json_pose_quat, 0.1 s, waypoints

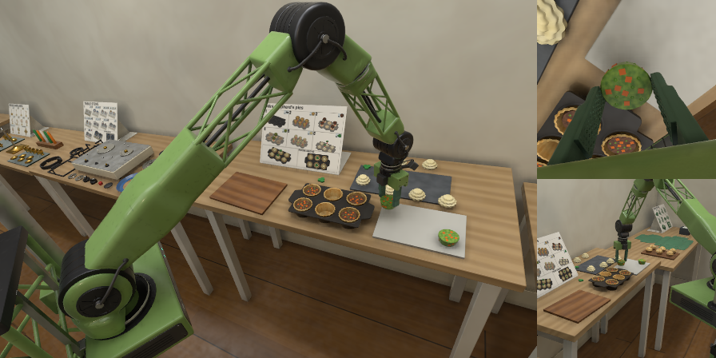R 932 -35 70, 0 0 -100, -9 -100 0, 55. Base. Camera 264 -588 822, 32 75 -58, 85 -50 -18
{"arm": {"position": [0.932, -0.035, 0.070], "rotation": [0.000, -0.999, 0.045, -0.002], "gripper": 0.055}, "base": [0.000, 0.000, 0.000]}

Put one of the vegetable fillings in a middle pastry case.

{"arm": {"position": [0.870, 0.010, 0.090], "rotation": [0.000, -0.999, 0.046, 0.003], "gripper": 0.048}, "base": [0.000, 0.001, 0.000]}
